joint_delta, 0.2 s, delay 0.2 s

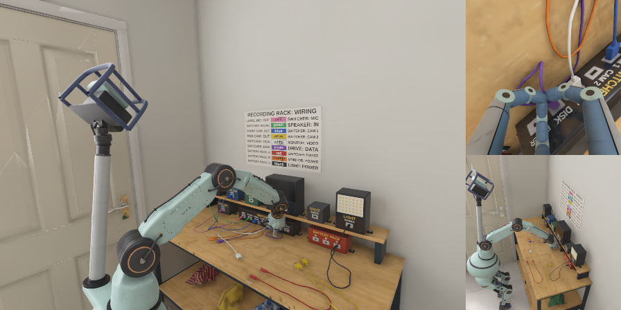R joints 14 44 73 42 44 -71, 666 -64 24, 38 35 -86, 77 39 50, 2, tips 0 -3 134, 12 6 133, -10 3 132. Torso joints 233. Base. Camera -327 -722 628, 72 68 -15, 68 -73 -5

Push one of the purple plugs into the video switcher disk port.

R496515465485512523498t500510492i489494491m510497492 B500500500
